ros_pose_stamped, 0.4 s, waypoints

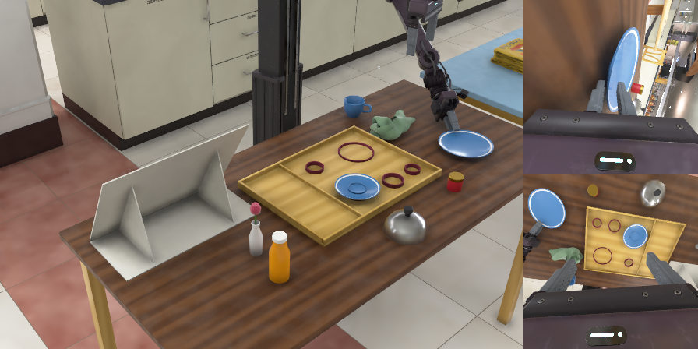R 475 -217 439, 0 0 -100, 0 -100 0, 110. L 500 135 24, 64 -62 -45, 32 -31 89, 19. Base. Camera 1028 -1697 1062, -48 68 -56, 82 58 -1
right_pose: {position: {x: 0.4751, y: -0.2173, z: 0.4391}, orientation: {x: -1.000, y: 0.000, z: 0.001, w: 0.000}}
right_gripper: {position: 0.1100}
left_pose: {position: {x: 0.5001, y: 0.1346, z: 0.0241}, orientation: {x: 0.784, y: 0.331, z: 0.207, w: 0.483}}
left_gripper: {position: 0.0188}
base: {forward: 0.0000, left: 0.0000, turn_left: 0.000}

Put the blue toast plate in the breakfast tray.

right_pose: {position: {x: 0.4751, y: -0.2174, z: 0.4390}, orientation: {x: -1.000, y: 0.000, z: 0.001, w: 0.000}}
left_pose: {position: {x: 0.5005, y: 0.1354, z: 0.0242}, orientation: {x: 0.784, y: 0.330, z: 0.207, w: 0.483}}
left_gripper: {position: 0.0000}
